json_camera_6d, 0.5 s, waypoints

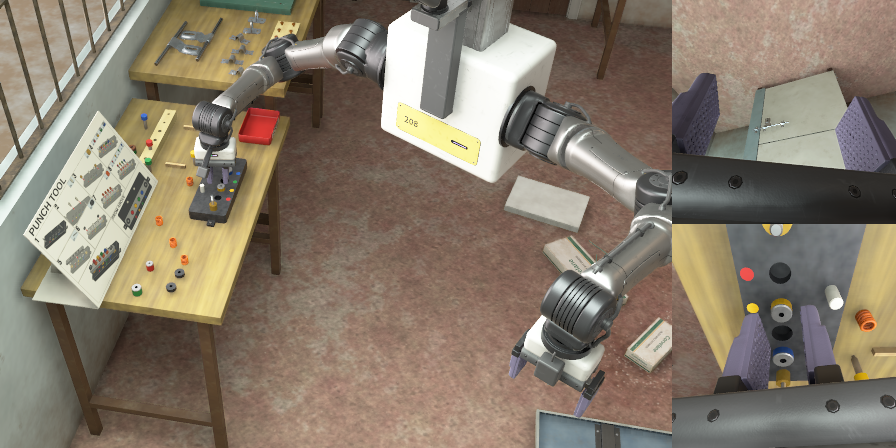R -292 -120 2049, -3 72 70, -100 -2 -2, 28. L 310 230 1194, -2 72 70, 78 45 -43, 94. Base. Camera 1428, 2 -72 -70
{"right": {"position": [-0.292, -0.120, 2.049], "rotation": [0.002, 0.696, -0.718, -1.000, -0.017, -0.020], "gripper": 0.028}, "left": {"position": [0.310, 0.230, 1.194], "rotation": [0.625, -0.535, 0.569, 0.781, 0.449, -0.435], "gripper": 0.094}, "base": [0.000, 0.000, 0.000]}

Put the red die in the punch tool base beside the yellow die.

{"right": {"position": [-0.370, -0.035, 1.936], "rotation": [-0.093, 0.691, -0.717, -0.995, -0.081, 0.051], "gripper": 0.032}, "left": {"position": [0.310, 0.231, 1.194], "rotation": [0.624, -0.535, 0.569, 0.781, 0.449, -0.435], "gripper": 0.094}, "base": [0.000, 0.000, 0.000]}
